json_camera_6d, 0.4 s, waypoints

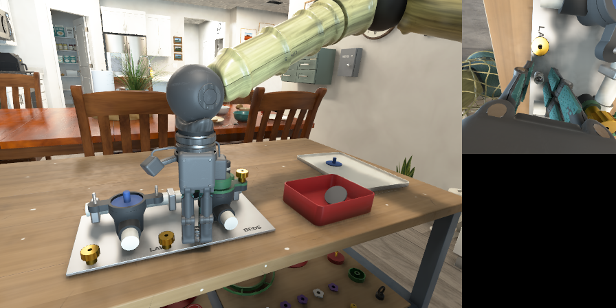R -61 129 464, -3 95 31, -17 -31 94, 30. Camera 1105, 4 -95 -31
{"arm": {"position": [-0.061, 0.129, 0.464], "rotation": [-0.985, 0.019, -0.169, -0.167, -0.310, 0.936], "gripper": 0.030}}

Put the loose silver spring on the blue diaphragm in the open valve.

{"arm": {"position": [-0.061, 0.128, 0.464], "rotation": [-0.985, 0.023, -0.170, -0.168, -0.308, 0.936], "gripper": 0.013}}
